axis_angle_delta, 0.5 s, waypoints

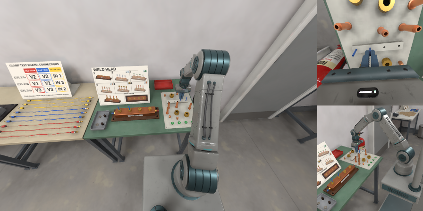R 608 -63 60, 0 0 -100, -2 100 0, 5. Base. Head -2 50. Camera 1 147 678, 65 -3 -76, -4 -100 0

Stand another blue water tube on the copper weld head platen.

position: -1.2 3.7 5.1; gripper: 0.0
base: 0.0 0.0 0.0
head: 0.1 0.0
